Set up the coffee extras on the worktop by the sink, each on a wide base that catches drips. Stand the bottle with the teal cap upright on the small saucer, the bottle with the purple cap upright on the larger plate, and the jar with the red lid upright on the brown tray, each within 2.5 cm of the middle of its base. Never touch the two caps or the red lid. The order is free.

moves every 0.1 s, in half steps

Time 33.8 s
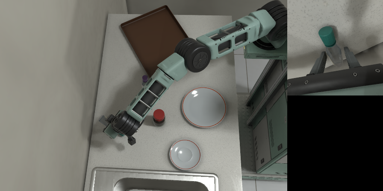C565 R449818364459587529442500419035e533742401

R503498500
hold
hold
R504482499500500500496
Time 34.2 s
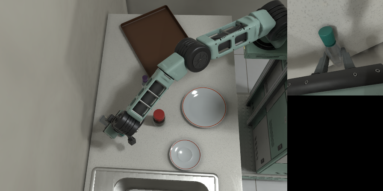C565 R449818364459587529442500419033e533741401

R506456495498500501500
R511430492488504504500e506432515
R519420486476510505500
R530422480466514505500
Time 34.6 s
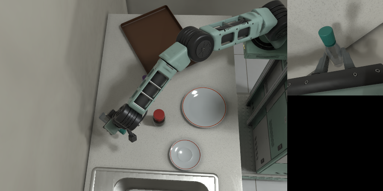C565 R452805362458588521438489422033e535729405

R538438477465516503500
R544452475465516503500
R547464473464516501500
R549470472463516500500
